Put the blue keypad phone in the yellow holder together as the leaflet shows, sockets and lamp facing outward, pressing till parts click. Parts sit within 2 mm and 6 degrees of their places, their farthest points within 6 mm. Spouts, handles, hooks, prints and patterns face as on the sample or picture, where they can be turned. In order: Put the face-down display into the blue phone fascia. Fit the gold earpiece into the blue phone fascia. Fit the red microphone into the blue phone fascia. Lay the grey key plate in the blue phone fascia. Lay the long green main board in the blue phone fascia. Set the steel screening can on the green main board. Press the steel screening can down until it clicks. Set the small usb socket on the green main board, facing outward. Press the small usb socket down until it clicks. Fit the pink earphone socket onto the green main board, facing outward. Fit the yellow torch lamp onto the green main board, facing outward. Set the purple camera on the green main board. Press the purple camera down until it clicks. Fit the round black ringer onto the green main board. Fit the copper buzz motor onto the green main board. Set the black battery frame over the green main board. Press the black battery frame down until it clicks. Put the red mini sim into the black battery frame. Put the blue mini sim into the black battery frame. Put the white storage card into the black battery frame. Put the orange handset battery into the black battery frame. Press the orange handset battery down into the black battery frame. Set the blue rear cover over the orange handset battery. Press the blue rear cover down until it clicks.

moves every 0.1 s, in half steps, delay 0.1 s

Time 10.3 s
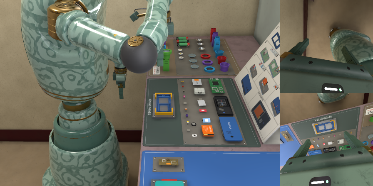C530 R511609493501600500505500600110e494576426 L465717617499600500496500400110e399633620

L500506500
R500500500
hold
hold
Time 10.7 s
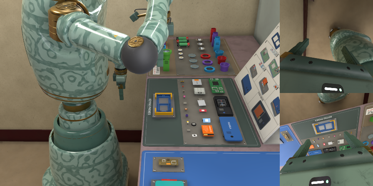C530 R511609493501600500505500600110e494576426 L466718617499600500496500400110e400633620

R500502500498498501500
R504502502500484500500e502494499
R511502504500468500500e503490500
R519502506500454500500e506494505
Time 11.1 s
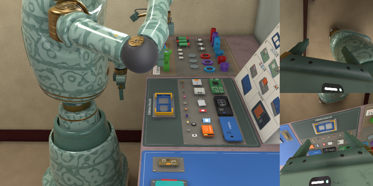C530 R511609493501600500501500600110e494575426 L466718617499600500496500400110e400633620

R523502508500446500500e510500510
R530504510501440502500e513508515
R537504513501434502500e516510518
R543506515502428499500e517514523
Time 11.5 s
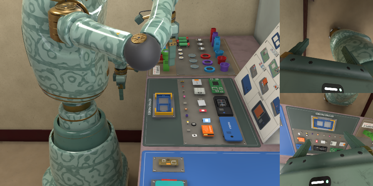C530 R516610495500600500464500593110e496575428 L466718617499600500496500400110e399633620

R546508516502424499500e518512524
R549510516500420500500e519508526
R548512514500418500500e519512526
R549512516502414499500e519516529
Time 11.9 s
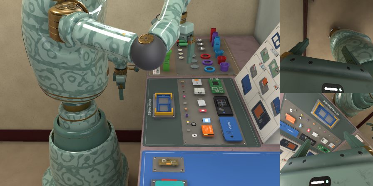C530 R526611498499600500421499562110e500577434 L465718617499600500496500400110e400633620

R549512516502412499500e517518530
R549512516502412499500e518514531
R546514516502412499500e517516533
R545518514502412499500e515518531
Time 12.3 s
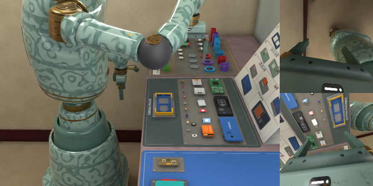C530 R537614502499600500400499496110e505581442 L465718617499600500496500400110e399633620

R542518514502412499500e514520532
R539520513500414497500e513520531
R537518513500418497500e510524530
R530520510502422499500e507522527
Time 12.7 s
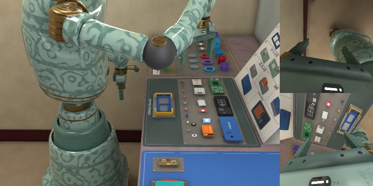C530 R545618504499600500417499444110e507584446 L466718617499600500496500400110e399633620

R524520509502428499500e505524524
R519520506502432499500e502518516
R514520505502436499500
R510516503500444497500
